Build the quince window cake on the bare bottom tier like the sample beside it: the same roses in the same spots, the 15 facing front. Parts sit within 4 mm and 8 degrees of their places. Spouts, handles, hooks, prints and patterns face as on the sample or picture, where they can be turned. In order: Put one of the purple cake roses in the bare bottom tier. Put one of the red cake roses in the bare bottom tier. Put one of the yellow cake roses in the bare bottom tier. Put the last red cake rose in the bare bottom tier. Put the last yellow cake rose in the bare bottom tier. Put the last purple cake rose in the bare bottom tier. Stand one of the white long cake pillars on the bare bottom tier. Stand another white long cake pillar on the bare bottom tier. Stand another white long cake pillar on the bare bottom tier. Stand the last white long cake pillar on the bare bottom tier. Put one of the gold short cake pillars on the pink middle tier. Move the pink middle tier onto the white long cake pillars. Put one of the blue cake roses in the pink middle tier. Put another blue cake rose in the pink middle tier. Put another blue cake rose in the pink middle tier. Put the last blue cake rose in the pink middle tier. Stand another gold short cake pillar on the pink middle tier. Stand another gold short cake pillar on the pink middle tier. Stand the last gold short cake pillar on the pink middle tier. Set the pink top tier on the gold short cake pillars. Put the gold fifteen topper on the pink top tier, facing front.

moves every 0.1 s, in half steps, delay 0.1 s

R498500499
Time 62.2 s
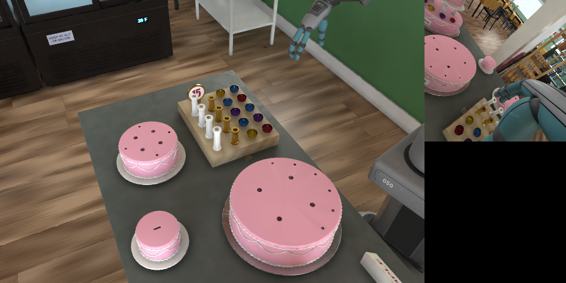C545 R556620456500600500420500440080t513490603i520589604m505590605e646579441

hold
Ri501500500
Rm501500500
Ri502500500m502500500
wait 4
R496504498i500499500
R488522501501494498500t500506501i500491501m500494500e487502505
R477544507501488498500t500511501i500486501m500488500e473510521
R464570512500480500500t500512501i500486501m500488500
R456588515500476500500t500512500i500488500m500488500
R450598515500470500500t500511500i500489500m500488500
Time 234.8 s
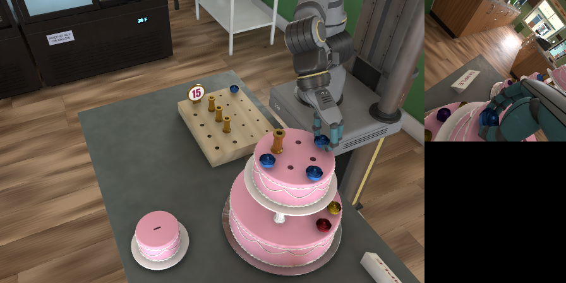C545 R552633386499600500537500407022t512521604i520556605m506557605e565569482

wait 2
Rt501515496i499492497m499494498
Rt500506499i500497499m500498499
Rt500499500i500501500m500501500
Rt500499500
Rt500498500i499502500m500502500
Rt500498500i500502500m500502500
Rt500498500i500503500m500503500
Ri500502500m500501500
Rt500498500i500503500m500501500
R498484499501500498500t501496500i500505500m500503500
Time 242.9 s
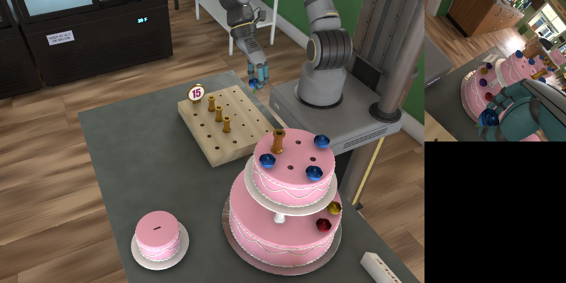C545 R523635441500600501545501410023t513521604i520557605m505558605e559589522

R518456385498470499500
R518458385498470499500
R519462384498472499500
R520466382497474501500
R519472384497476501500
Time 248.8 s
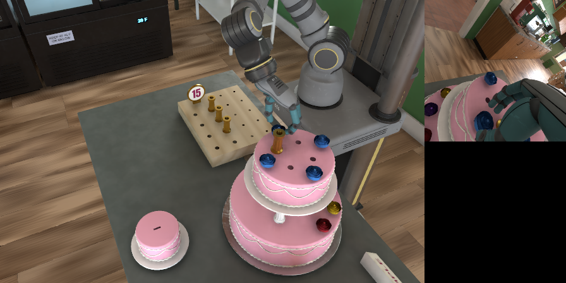C545 R530627397500600500571500430035t513515604i520563605m506563605e538582487

R457502592500528500500
R455520602500536500500
R454534604501538498500
R456544599501540498500
R456550594500540500500
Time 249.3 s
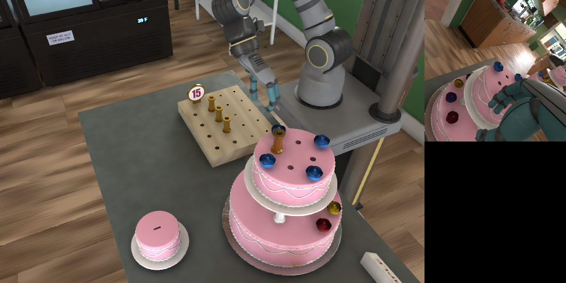C545 R520630418500600500552500414034t513516604i520563605m506563605e548582506

R460556590502542501500
R463560584502542501500
R462566580502542501500
R463570578500540500500
R465578574500540500500
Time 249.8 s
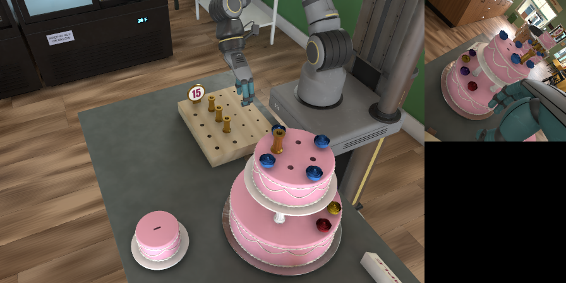C545 R512644438500600500521500402034t513516604i520563605m506563605e560585517

R468586571500540500500
R472592564502538501500
R476592555502532501500
R481580538502524501500
R488564521500518500500
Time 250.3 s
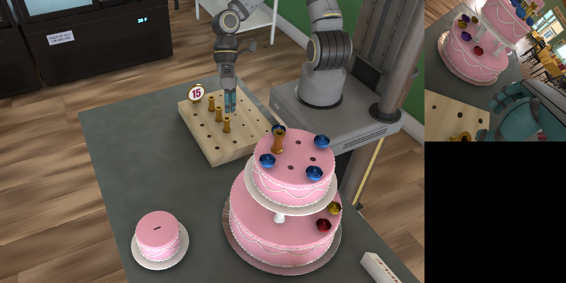C545 R505664453500600500492500400034t513516604i520563605m506563605e563587521

R496538509
R498516504
hold
R498500499
hold
R498504499
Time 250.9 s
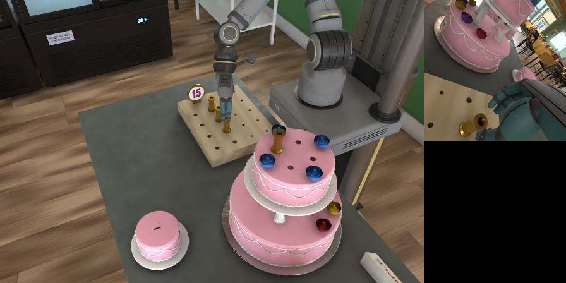C545 R505671455500600500486500401034t513516604i520563605m506563605e562588521

R500520500502502501500
R500540500t500503500i500498500m500497500
R501550498t500505500i500496500m500495500
R498548499m500495500
R498530499t500504500i500496500m500495500
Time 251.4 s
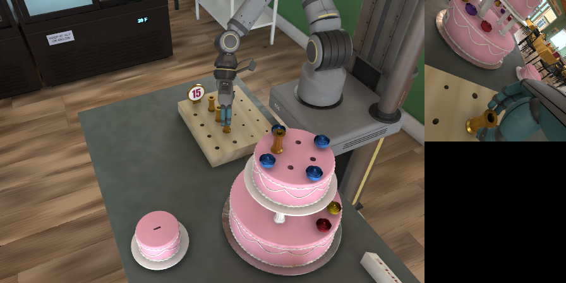C545 R505679455500600500485500401026t513520604i520559605m506558605e557590522

R498514499t500504500i500496500m500495500
Rt500504500i500496500m500495500
Rt500504500i500496500m500495500
Rt500504500i500496500m500495500
Rt500504500i500496500m500495500
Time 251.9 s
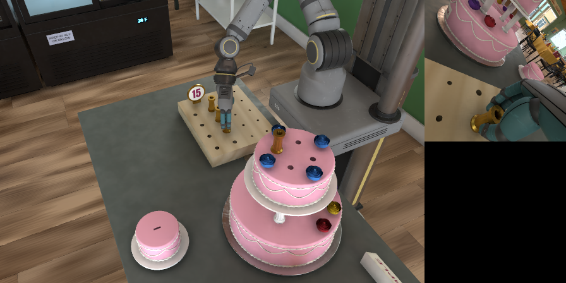C545 R505681455500600500485500401015t513525605i520554605m506551606e556590522

Rt499500500i500496500
Ri500496500m500500499
Rt500504499i499500500m500498499
R500498500t501511497i500499499m499496498
R500484500t501513497i499498499m499494498
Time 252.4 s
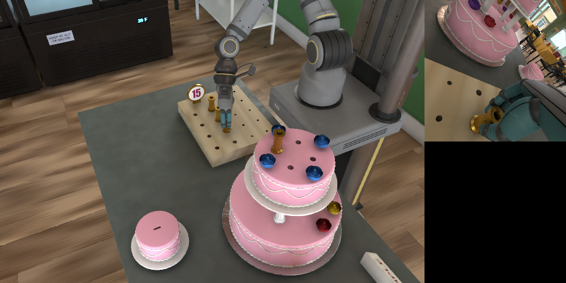C545 R505681455500600500485500401012t513526605i520552605m506550605e556590522

R500468500t501511497i500496499
R498448499
R501434498i499494498
R515430491
R534430482t501511497m500494498
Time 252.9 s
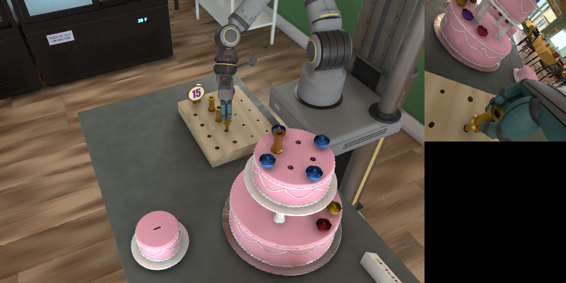C545 R505669454499600501485501401010t513527604i520552605m505549605e563587521

R556428468499502497500t501512496i499494498m500494497
R570422455t501513496i499493498
R577418445501502498500m500494497
R578418438500502500500
R574418432
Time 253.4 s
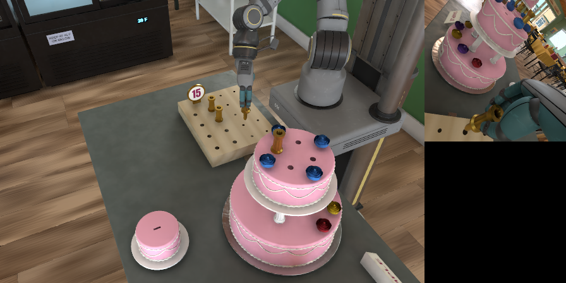C545 R521651444500600501484501401010t513527604i520551605m505549605e579583518

R570418426498504499500e529500498
R565418417e511492490
R559420412e499484478
R548422406498502499500e488474462
R542424400
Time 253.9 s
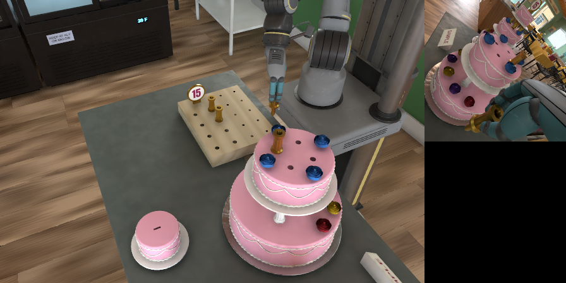C545 R535633425499600502481501402010t513527604i520551605m506549605e583580514

R534428393498504499500
R525432389
R514438384498504499500
R504444382
R491454378498502499500
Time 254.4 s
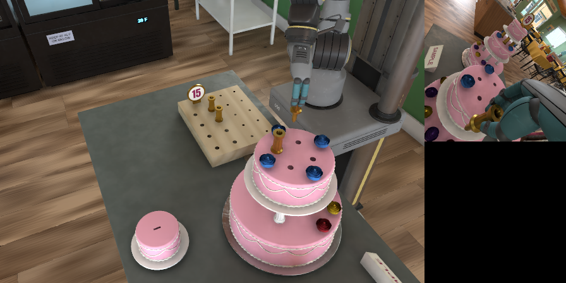C545 R540617400500600502479501402010t513527604i520551605m506549605e578571495

R480464377498502499500
R468482379498502499500
R461498386
R462520413497502501500
R468532444497502501500
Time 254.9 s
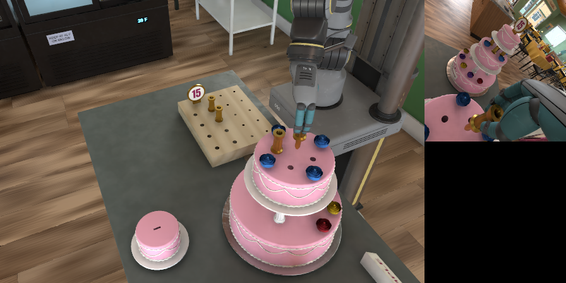C545 R534614373500600502478502403010t513527604i520551605m506549605e573569468

R480526476
R490512493
R496504500
hold
hold
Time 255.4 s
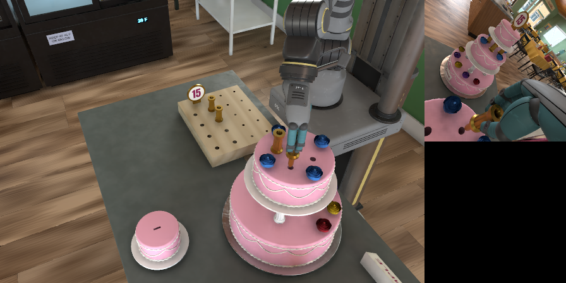C545 R532618370500600501477501403010t513527604i520551605m506549605e572570465

Rt501515495i498492497
R500502504t501517494i498491497m499492497
R501504507498500499500t501518493i498490496
R501508507
R500510504
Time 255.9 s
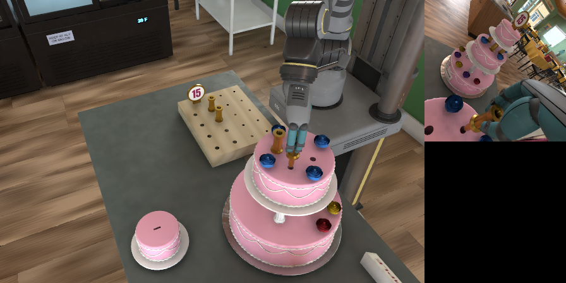C545 R532619370500600500477500403009t513528604i519551605m505548605e572570466

R499512502
R499512502
R499512502
R498512504
R497516503
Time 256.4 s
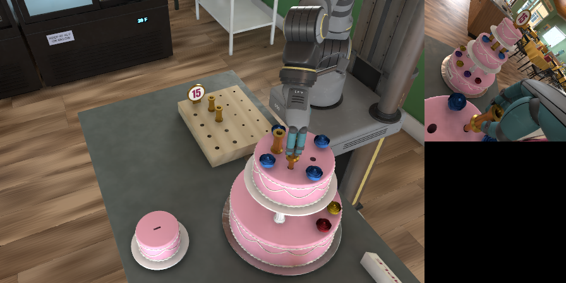C545 R533621371500600500477500403009t513528604i519551605m505548605e572570466

R497518503
R497520501
R499520502
R499520502
R498520504
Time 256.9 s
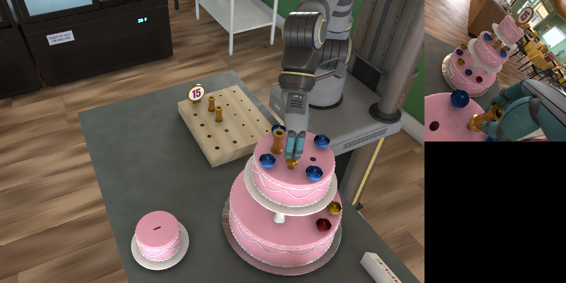C545 R533624371500600499477500403009t513528604i519551605m505548605e572570466

R497520503
R497520503
R497520501
R499520502
R499520502
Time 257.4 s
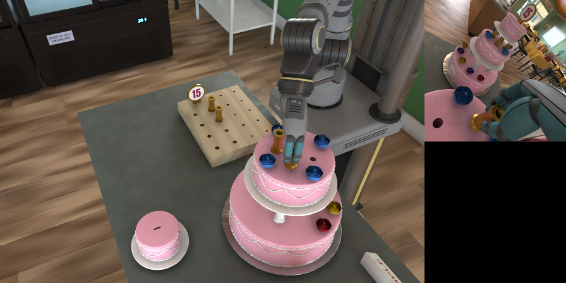C545 R532627371500600499477499403009t513528604i519551605m505548605e572570466

R497520501
R497520501
R497518501
R497500501500500500500
hold
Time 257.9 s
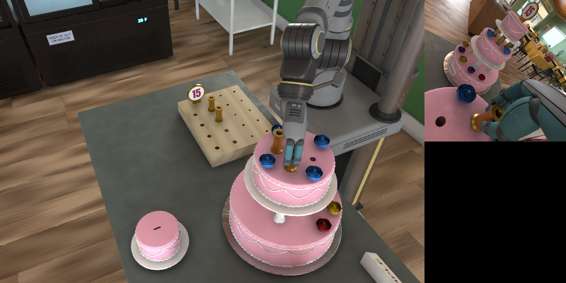C545 R533629371500600499477499403009t513528604i519551605m505548605e572570466

Rt501516494
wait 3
Rt501514495i499491497m500494497
Rt500506499i500496499m500497499
Rt500499500i500501500m500501500
Rt500499500
Rt500499500i499502500m500502500
Rt500498500i500502500m500503500
Rt500496500i500505500m500506500
Rt500495500i500506500m500508500
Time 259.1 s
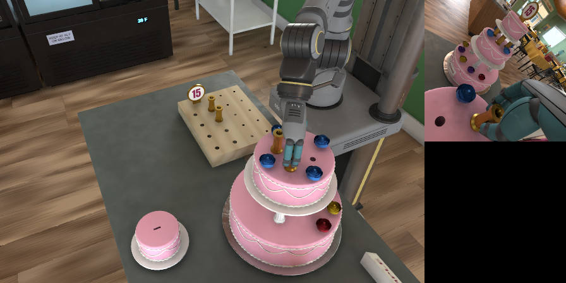C545 R532629371500600499477499403016t512524604i520555605m505552605e572570466

Rt500497500i500504500
Ri500501500
R499498502t500499500m501502500
R499490502502500501500t500495500i500504500m501505499
R499480502503500499500m500504499
R497466501m500503500
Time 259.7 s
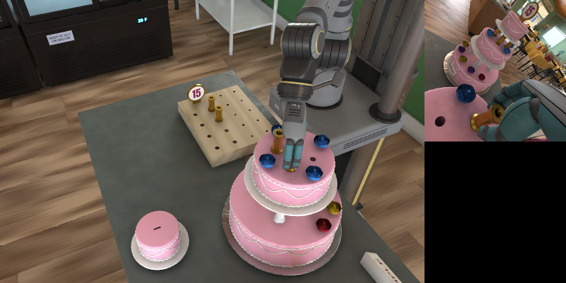C545 R532628371500600500477500403028t512519604i520560605m505560605e572570466

R497456503
R494448515
R487446534
R475462566
R464482596
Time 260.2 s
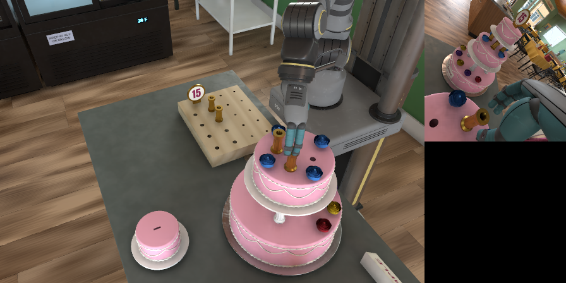C545 R531618375500600500477500403033t512516604i520563605m505562605e573569470

R458508615
R455524620
R456538618
R457544617
R460550616
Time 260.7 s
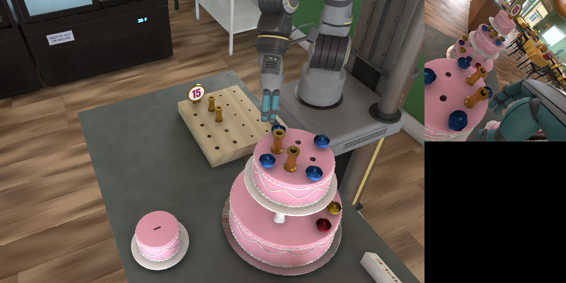C545 R522621400500600500477500403033t512516604i520563605m505562605e576569487

R459556613e511512555
R459560611e507512549
R460564609
R461566607
R462568606
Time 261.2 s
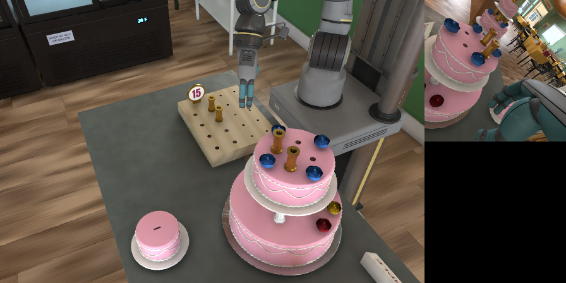C545 R513635426500600500477500403033t512516604i520563605m505562605e578572498

R461572603
R462574601
R462578599
R463580597e465500500
R465582594
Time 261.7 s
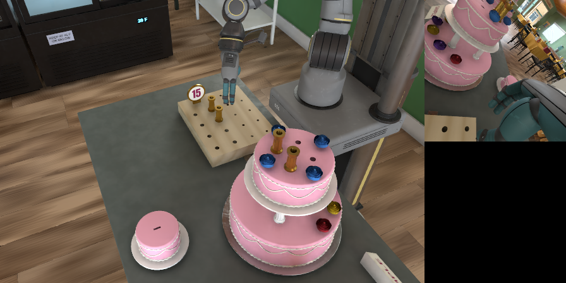C545 R505652450501600500477500403033t512516604i520563605m505562605e574572499

R467582588
R471576575
R479564556
R487544534
hold
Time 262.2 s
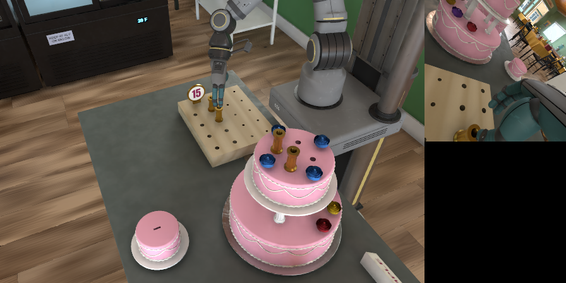C545 R499669467501600500477500403033t512516604i520563605m505562605e564577506

hold
hold
R500500500
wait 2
R501500498
hold
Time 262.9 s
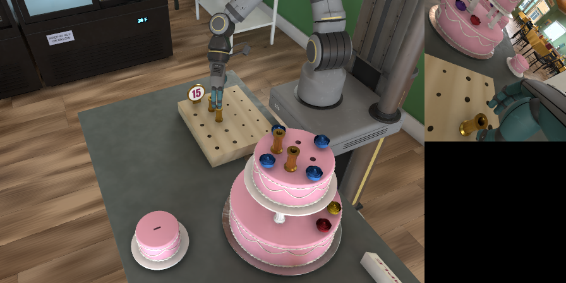C545 R499670468500600500477501403033t512516604i520563605m505562605e564577507

hold
hold
R498522499
R498542499499500502500t500503500i500498500m500497500
R498554499t500505500i500496500m500495500
R498550499m500495500
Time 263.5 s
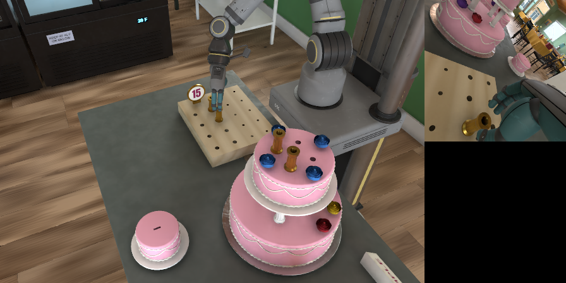C545 R499675467500600500477500403031t512517604i520562605m505561605e560580510

R499532497t500504500i500496500m500495500
Rt500504500i500496500m500495500
Ri500496500m500495500
R500500500t500504500i500496500m500495500
Ri500496500m500495500
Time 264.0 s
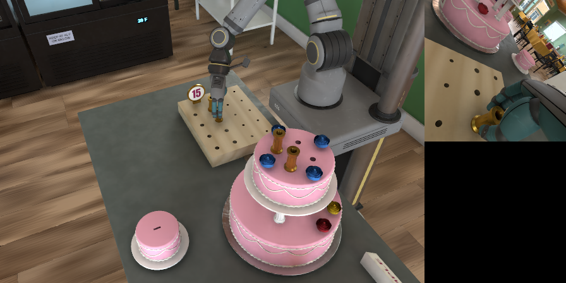C545 R499681467500600500477500403018t512523604i520555605m505553605e558582512

Rt500504500i500496500m500495500
Rt500499500i500496500m500500499
Ri500496500m500500499
Ri500496500
R498498499t500502500i500501500
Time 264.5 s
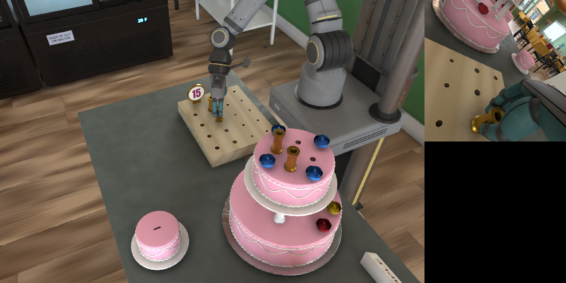C545 R499681467499600500477500403014t512523605i520550605m505551605e558582512

R498484499t501507498i500499499m500498499
R497468501t501510498i500498499m500496499
R500448500t501507498m500497499
R501434498t500507499i499496499m500496499e537468462
R511430490500496500500t500508498m499495498e543464453
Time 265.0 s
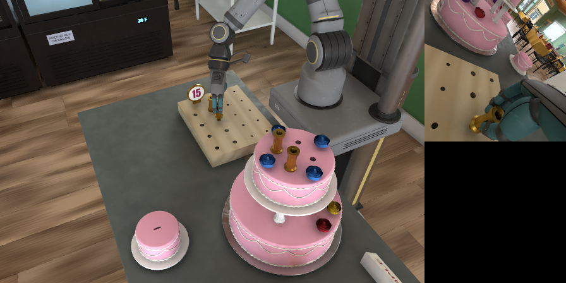C545 R499674467499600500477500403011t513526604i520550605m506551605e563578508

R523432477500492500500t501509497i499495498e547466449
R540430459498486499500t501511496i499495498m500494497e556472453
R553424445499482497500t501512496i499494498m500494497e565484472
R560422435499478497500
R562420429500476500500
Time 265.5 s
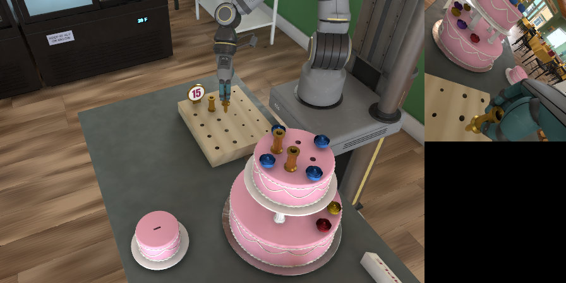C545 R507657459500600500486500401010t513526604i520550605m505550605e576573500

R559422426500474500500
R559422421500474500500
R556426418498474499500
R555428415498472499500
R554430412499470497500
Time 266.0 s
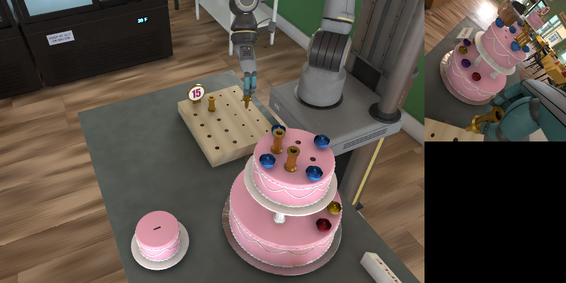C545 R520640441499600501506501400010t513526604i520550605m505550605e582574504

R553432410499470497500
R551436405498472499500
R547440403498472499500
R546444400498472499500
R543446399498472499500
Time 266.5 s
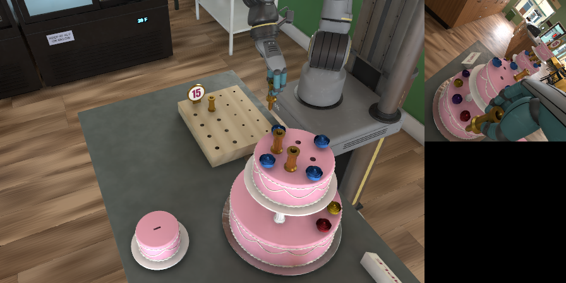C545 R532625420499600501528501404010t513526604i520550605m505550605e577571497

R542450396498472499500
R539454393498472499500
R536462389498474499500
R533470386498476499500
R529484386498478499500
